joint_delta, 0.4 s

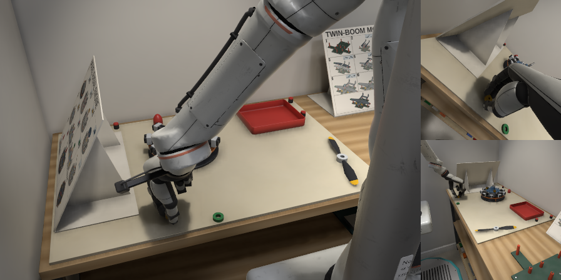R joints -49 5 138 -80 34 94, 419 278 37, 1 -10 -99, 99 13 0, 14, tips 21 48 177, 34 81 178, 9 85 179, -14 57 90, -30 56 81. Torso joints 508. Base. Camera -248 370 628, 82 -24 -52, -29 -96 -2

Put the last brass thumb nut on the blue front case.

R533485418628550322486t502521493i498490497m499488495r499501493l500502495 B500500500
